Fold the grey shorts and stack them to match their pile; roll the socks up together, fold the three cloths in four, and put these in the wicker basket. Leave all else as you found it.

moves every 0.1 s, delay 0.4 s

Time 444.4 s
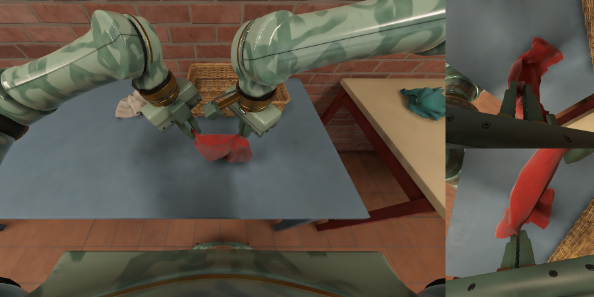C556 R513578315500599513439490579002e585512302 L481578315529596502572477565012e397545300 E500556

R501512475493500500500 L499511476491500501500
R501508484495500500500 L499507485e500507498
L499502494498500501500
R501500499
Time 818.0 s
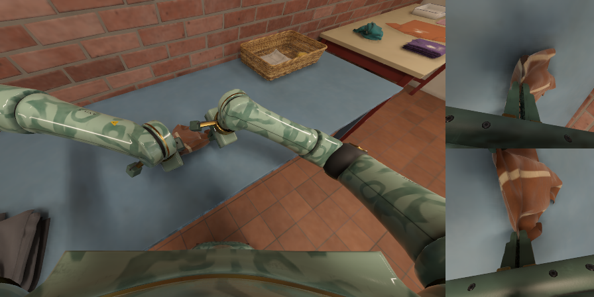C556 R490608336467589531457456579003e574579296 L460608320491589544457457579004e396538301 E500556

R511514482488500493500 L510514481488500493500
R510511484488500494500 L510511483488500493500
R506506490492500496500 L506506490
R502502496 L502503496497500499500
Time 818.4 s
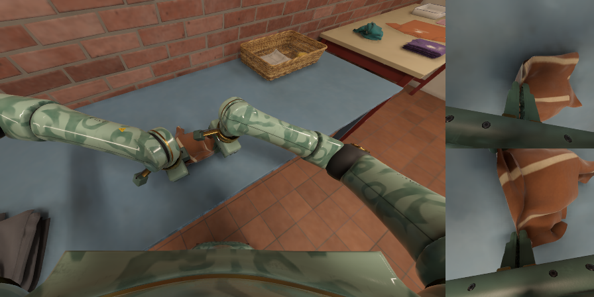C556 R495615328476596516454474585003e575579296 L465615312500596529453475585004e396543300 E500556

L500501499
L500500500500500500490
hold
R500500500500500500513 L500500500500500500511
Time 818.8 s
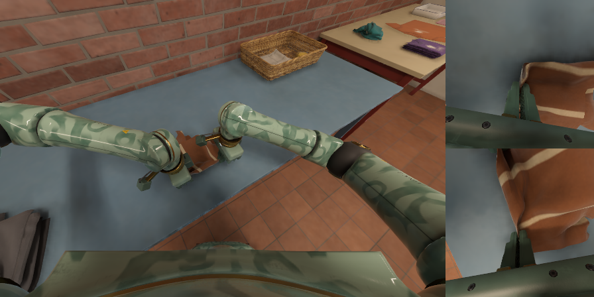C556 R498619323482598502453489587003e575577296 L468619307507598516452489587004e395545299 E500556

L500501499
hold
hold
R500499499500500500515 L499499500501500500516
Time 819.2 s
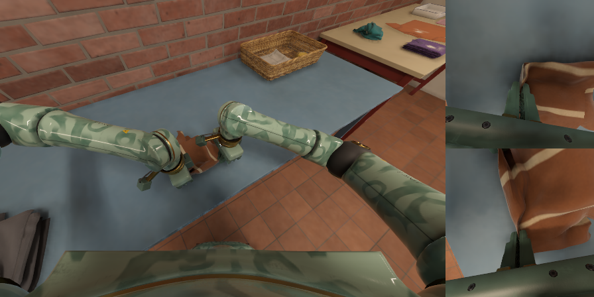C556 R498619323483598502453490587003e574577297 L468619307507598516452489587004e395545299 E500556

hold
R500500500500500500515 L500500499500500500515
R500500500
hold
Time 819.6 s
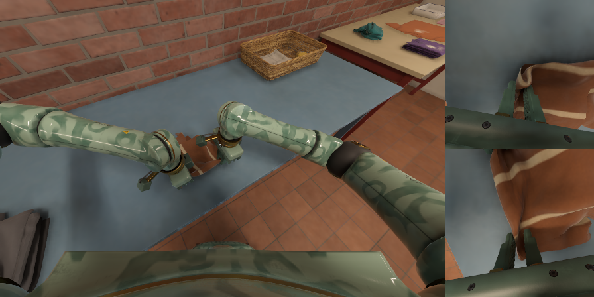C556 R498620323483598502453490587016e574577297 L468620306507599515452490587015e395546299 E500556

hold
hold
hold
R501494499501500500503 L500494499500500500503
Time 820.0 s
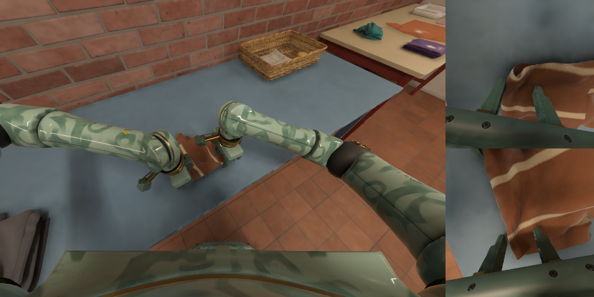C556 R498620323483598502453490588046e574577297 L468620306507598516452489587046e395546299 E500556

R501488499501500500504 L500488498500500500504
R502485499 L500485497
R503484499499500500500 L500485497500501500500
R504484498498504499500 L498483498498506499500
R504482498497508498504e501487507 L495482498496511498503
R504481496496510498500e501485507 L492481498496513498500
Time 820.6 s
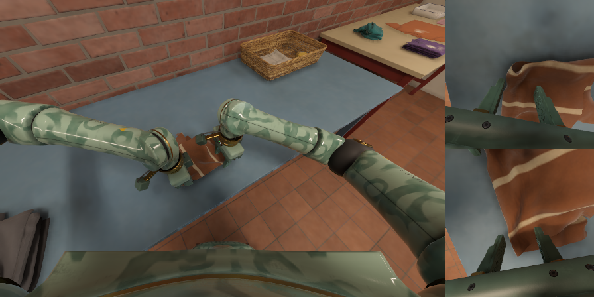C556 R498616322483598503453489587050e575575298 L468616306507598516452489587050e394543299 E500556

R505481496495510498500e502483507 L490481497496514499500
R506483497495510498500 L489483497495514499500
R505485496496510498500 L489485499495514498500
R502488496497510500500 L489488500497514498500
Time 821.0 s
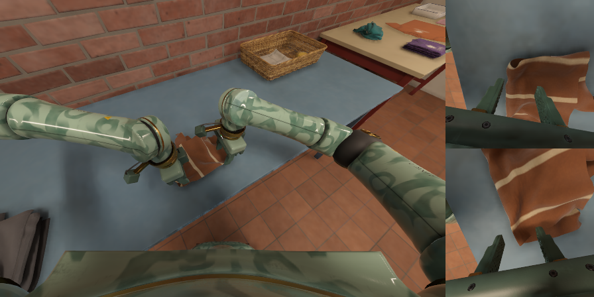C556 R500609322484599501460493591054e576571300 L467609305510599511462493592053e391539297 E500556

R501490496497511501503 L490490501500515498503
R501491497498511502500 L490491502501515498500
R502491497498511502500 L490491503500516498500
R501492497498511503500 L489492504500516498500
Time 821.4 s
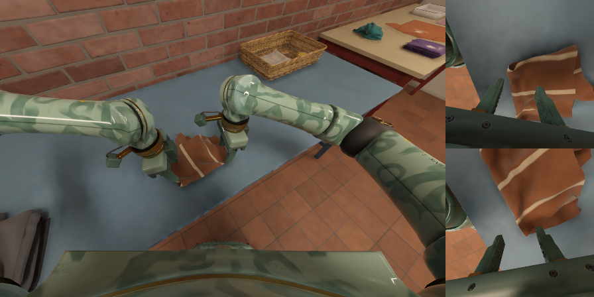C556 R502602320486599497474499597054e577564303 L462602305514599502482500598053e385536292 E500556

R501492497498512503500 L489493504501515498500
R501493497498512502500 L488493505501515498500
R501494497498511502500 L488494506500515498500
R501495497498511502500 L488495506500515498500
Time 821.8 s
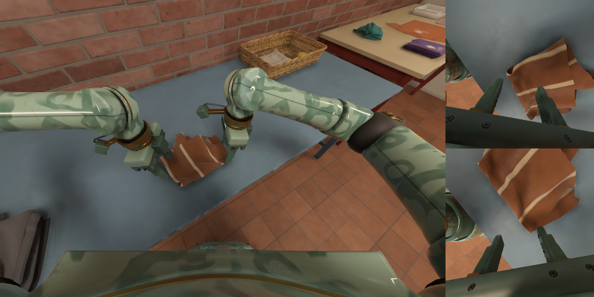C556 R502599319482598496491502600057e580561303 L458599306517598499506500600056e380535287 E500556

R501496498499511502500 L488496507501515498500
R501497498499512502500 L487497508501516498500
R500498497498511502500e505503498 L488498508500515498500
R500499498499506502500 L493499505500509499500
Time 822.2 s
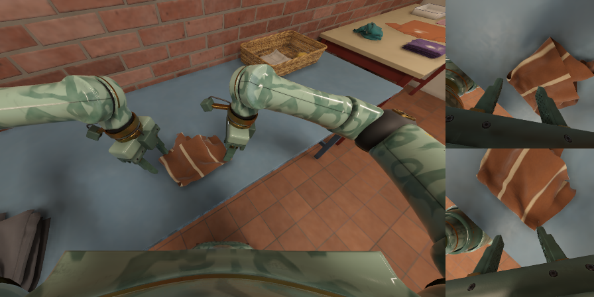C556 R503596318478597497510505599057e583559303 L452596309520598495531499595056e375535281 E500556

hold
R501499500500500500500
hold
L500500501
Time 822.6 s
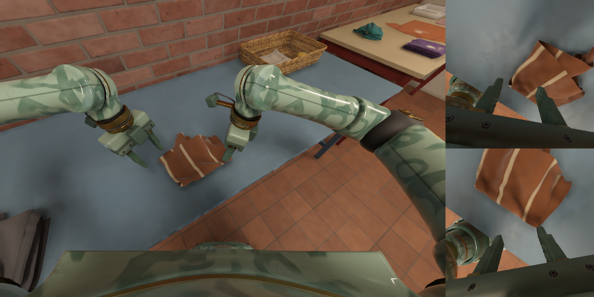C556 R503595317475597499524507597057e585559302 L447595312521597491548497588056e374536279 E500556

R500500499 L499500510500503501500
L498500520500507501497
L499500525500509501500
L499500526500509502497
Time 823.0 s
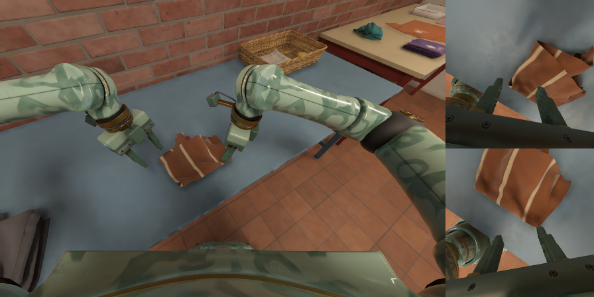C556 R503595317474597499524507597057e586559302 L447595312521597491549497587056e373536279 E500556

L500499526500508502500
L500499527501508502500
L500500527501509501500
L501501528500509501496
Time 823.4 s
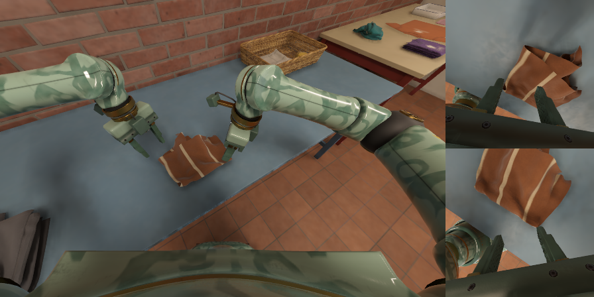C556 R503595317474597499524507597057e586559302 L447595321519598489558498582052e377536284 E500556

L502503528501509501500
L502505528501509501500
L502510529501510501500
L503514529502510500497e523507517
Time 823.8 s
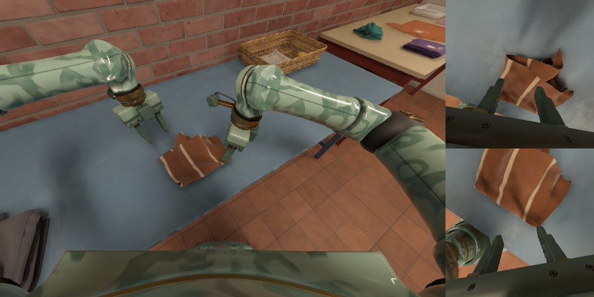C556 R503595317474597499524507597057e585559302 L447595333515598487568500573048e383536291 E500556

L504518530502510500500
L504518528502509501500
L503512517501505501500
L501503506501502500500
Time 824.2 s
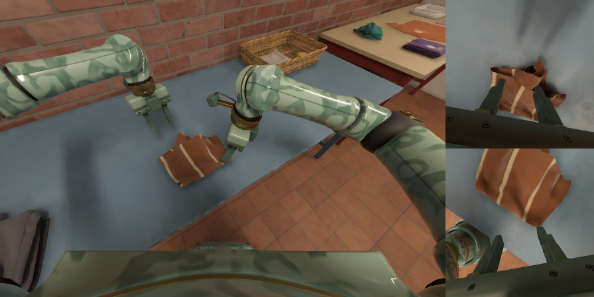C556 R503595317474597499524507597057e585559302 L448599347511598485579501561045e395539300 E500556

hold
hold
L504507498
L507514497
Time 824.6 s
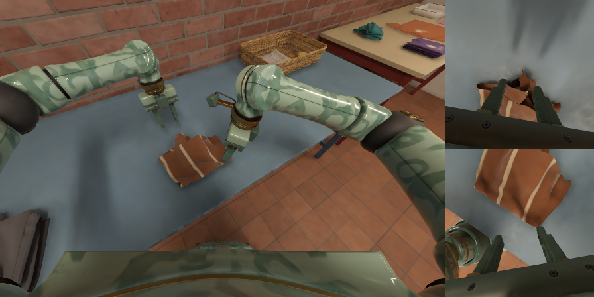C556 R503595317474597499524507597057e585559302 L449604355509598484584501554045e402542304 E500556

L508516496
L507515497
L506516497
L504516498
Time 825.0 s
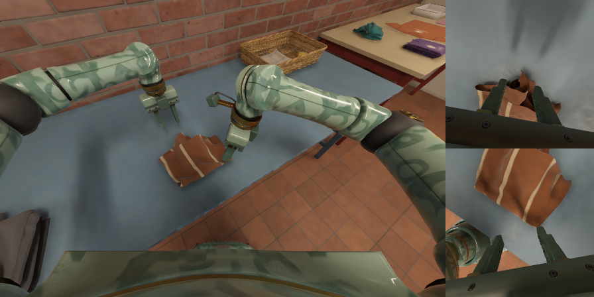C556 R503595317474597499524507597057e585559302 L451607354509598485584500554045e403544304 E500556

L503516498
L503516498
L503516498
L501514499
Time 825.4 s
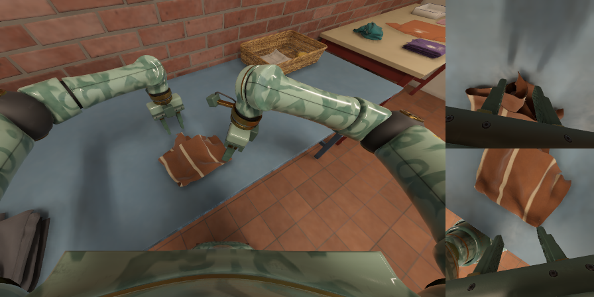C556 R503595317474597499524507597057e585559302 L453613353509598485584500554045e404547304 E500556

L500509500
hold
hold
hold
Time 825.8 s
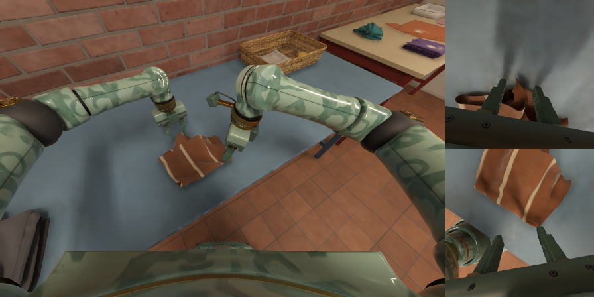C556 R503595317474597499524507597057e585559302 L454621353509598485584500554045e406552304 E500556

L500499499
L500499499500500500489
hold
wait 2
L500499500500500500489
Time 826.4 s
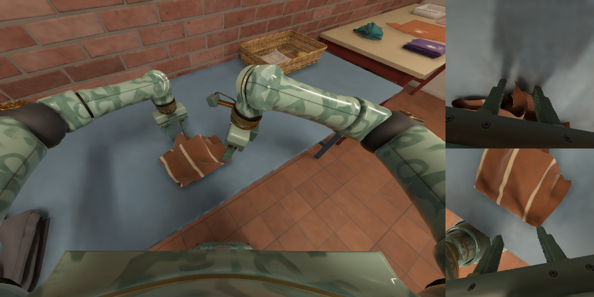C556 R503595317474597499524507597057e585559302 L454622353509598485584500554045e406553304 E500556

hold
hold
L500500499500500500490
L500500499500500500490
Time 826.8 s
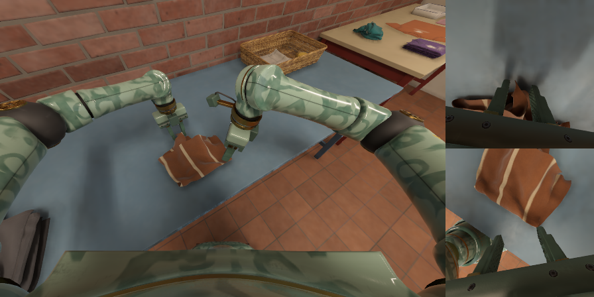C556 R503595317474597499524507597057e585559302 L454622353509598485584500554034e406553304 E500556

L500500499500500500497
hold
L500499500500500500495
L500499500500500500495
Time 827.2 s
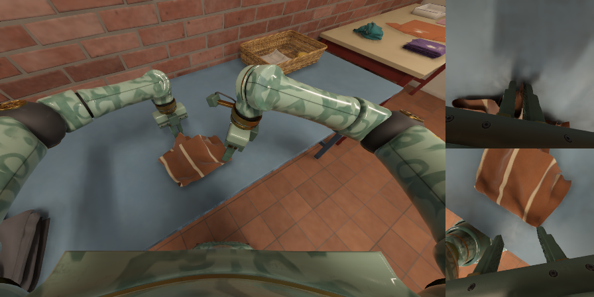C556 R503595317474597499524507597057e585559302 L454622353509598485584500554013e406553304 E500556

hold
hold
hold
hold
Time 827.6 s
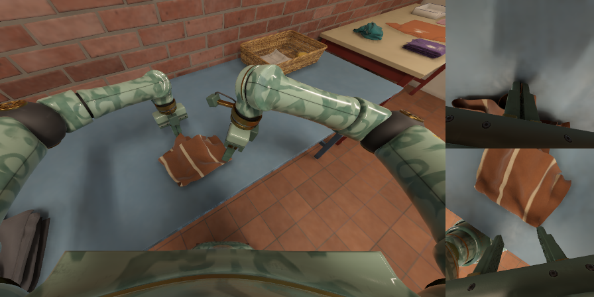C556 R503595317474597499524507597057e585559302 L454622353509598485584500554003e406553304 E500556

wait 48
L504496503501504500500
L509493507501509500500
L512492508501512501500
L512493508501512501500
L512495507501512500500
L513496506501512500500
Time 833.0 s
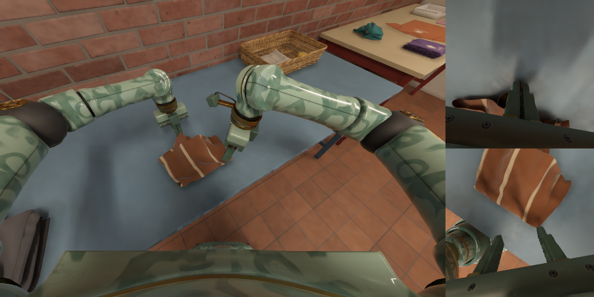C556 R503595317474597499524507597057e586559302 L455621354509599485587500550003e407553304 E500556

L516496505501512500500
L517496504501513500500
L517497503501513500500
L517498502501513500500
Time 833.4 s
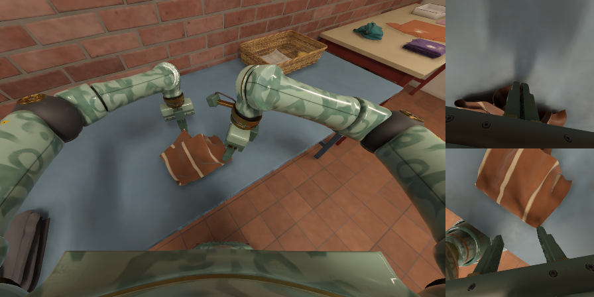C556 R503595317474597499524507597057e585559302 L461619357505599485594500533003e415552307 E500556

L517498502501512500500
L517499502501512500500
L516499502501512500500e518497503
L515500501501511500500
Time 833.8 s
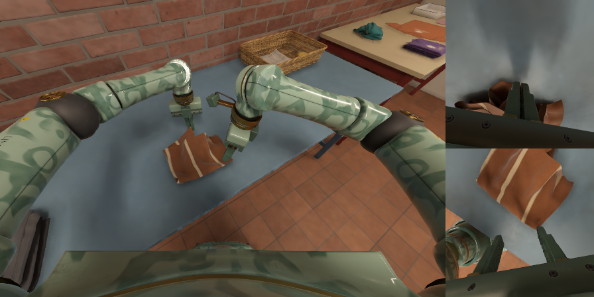C556 R503595317474597499524507597057e585559302 L469617359502599485599500512003e424552310 E500556

L515499501500510500500
L516499500500510500500
L516499500500510500500
L515500499500510500500
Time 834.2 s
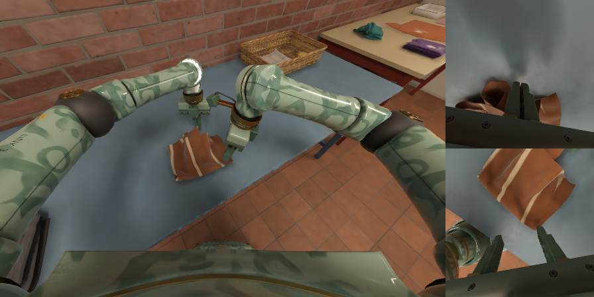C556 R503595317474597499524507597057e585559302 L476617360499599486600500494003e432552311 E500556

L515500499501510500500
L514499499501510500500
L509499499500506500500
hold
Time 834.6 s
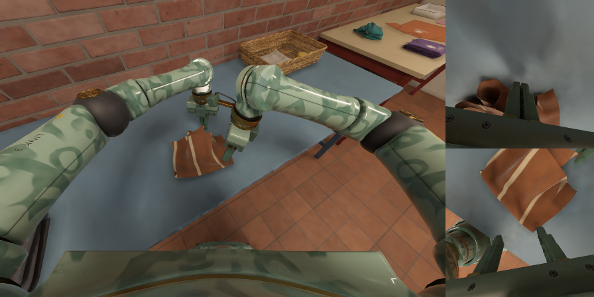C556 R503595317474597499524507597057e585559302 L483617360497599486598500479003e440552311 E500556

hold
hold
L500499499500500500510
hold
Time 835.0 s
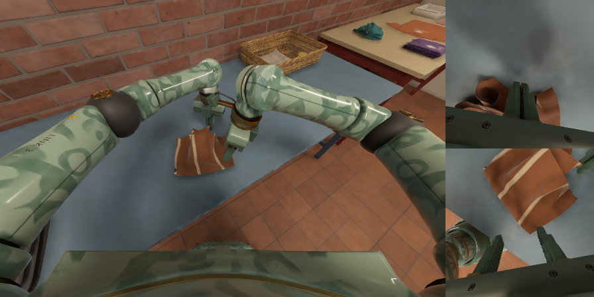C556 R503595317474597499524507597057e585559302 L486617360495599487596501470003e444552310 E500556

hold
hold
L500500500500500499513
hold
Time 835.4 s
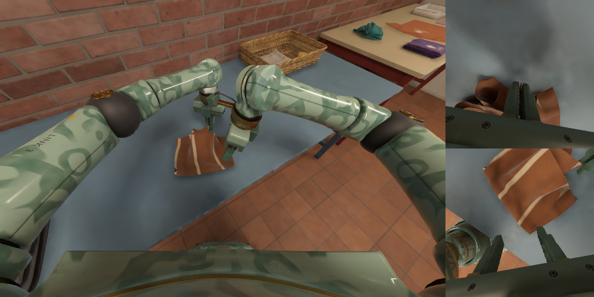C556 R503595317474597499524507597057e585559302 L487617359495599487596501470013e444552310 E500556

L499500499500500500500
L500499499
hold
hold
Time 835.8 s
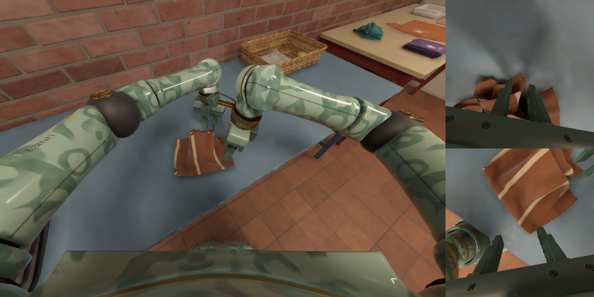C556 R503595317474597499524507597057e585559302 L487617360496599487596500470026e444552310 E500556

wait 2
L500489508500500500504
L500479516500500500505
L494476513501496500500
L486479505501492500507
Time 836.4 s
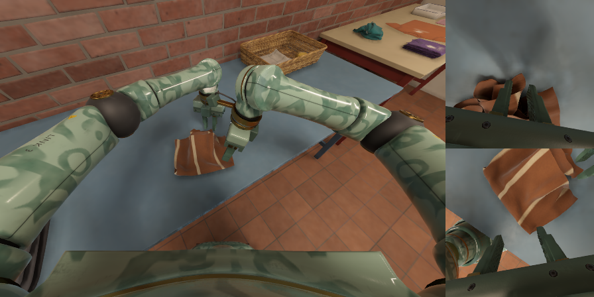C556 R503595317474597499524507597057e585559302 L487617360496599487596500470026e444552310 E500556

L477481500501490500500
L473483495501490500500
L471487491500490500500e456491499
L472491488500490500500
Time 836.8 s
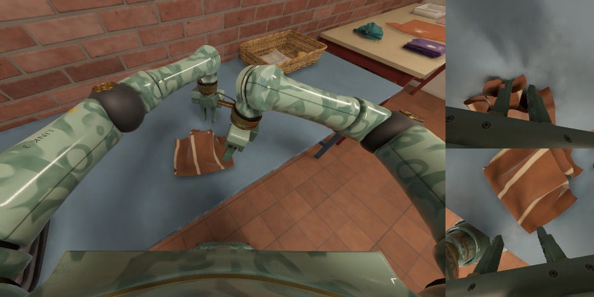C556 R503595317474597499524507597057e585559302 L485609364496599487597500474026e448549311 E500556

L474496486500490500500
L476499485500490500500
L476501484500490500500
L475503483500490500500
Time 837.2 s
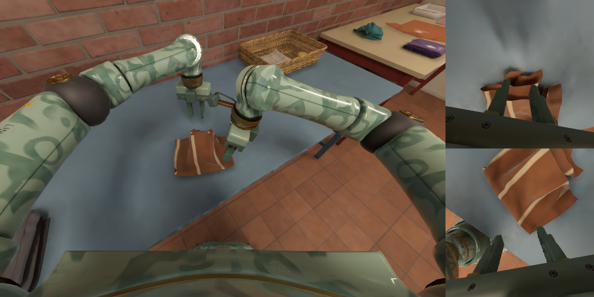C556 R503595317474597499524507597057e585559302 L473603362499599488599500489033e432545312 E500556

L475506483500490500500
L476508483500491501500
L485505489500494500500
L495502495500498500500
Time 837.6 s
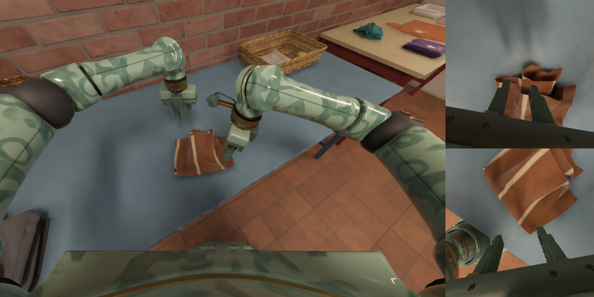C556 R503595317474597499524507597057e585559302 L463603356501599489600500504033e415544309 E500556

L500500499
hold
hold
hold
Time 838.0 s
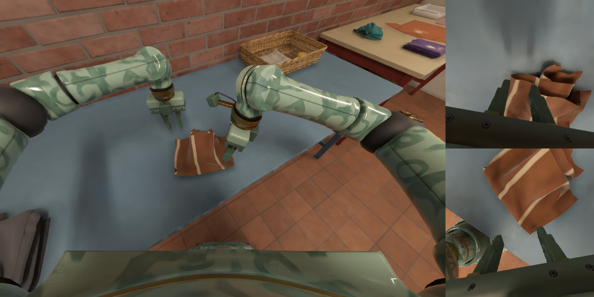C556 R503595317474597499524507597057e586559302 L455606351502599490599500515033e404545304 E500556

R493500500501507499500 L501499493498500499506
R486501499501515498500 L502499487497499498510
R483501499501518498500 L501500485496499497500
R483502499502518498500 L501500486495500497505
R482503499502517497500 L502500487495500498500
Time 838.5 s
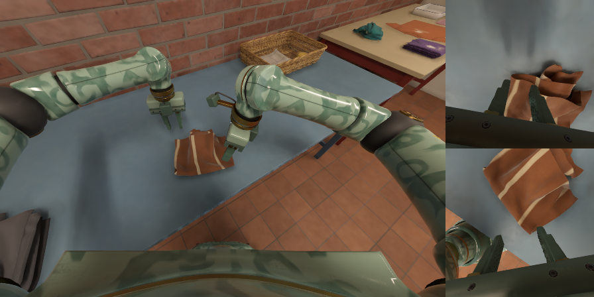C556 R502595317475597500525507596057e584559303 L455606350502599489599500515033e403545304 E500556

R481503499502517497500 L502500488496500498504
R481503499502517498500e475495506 L502500490496499497500
R480503499502517498500e475496505 L502499493496499497500
R478503499501517499500 L501500495
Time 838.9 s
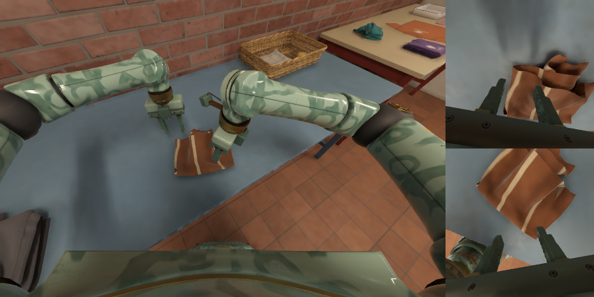C556 R496596317478597507547504588057e579556305 L455606345505599484599497516048e401545303 E500556

R475504498501517499500 L500500496499500500503
R472505496502516499500 L500500496
R469506496502516499500 L501500497
R468507496502516500500 L501501498
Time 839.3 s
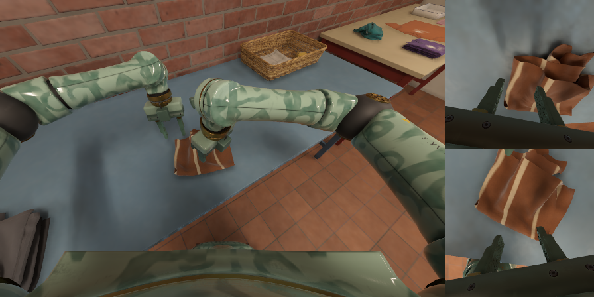C556 R488597317485598514568500573057e568553308 L456606341509597478598495517052e400546302 E500556

R469507497502516500500 L500501499500500500504
R472507498502517500500e465500493 L500501498
R476508499502517499500 L500501498
R482509500501516499500 L501501498
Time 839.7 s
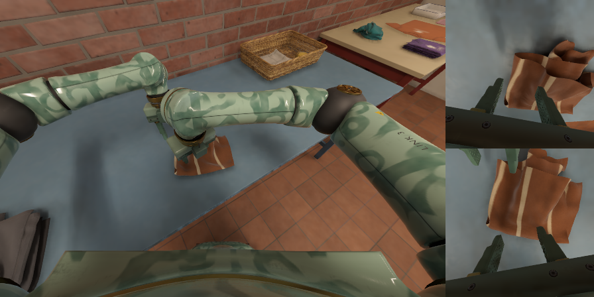C556 R476600316491598519584497554057e553550309 L456606340509597477598495517055e399546302 E500556

R487510502501515500500 L501502498
R492511504501509500500 L501505497
R496512506 L501507497
R499514506 L501510497
